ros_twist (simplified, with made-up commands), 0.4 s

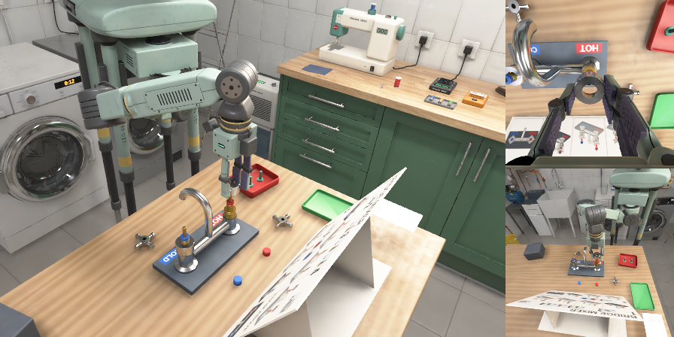R 715 -91 153, 1 -1 -100, -27 96 -1, 39. Base. Camera 1291 -498 681, -65 52 -56, 59 80 6

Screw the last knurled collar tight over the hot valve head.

twist: {linear: {x: -0.002, y: -0.002, z: -0.078}, angular: {x: 0.00, y: 0.00, z: 0.00}}
gripper: {position: 0.034}
cmd_vel: {linear: {x: 0.000, y: 0.000}, angular: {z: 0.000}}
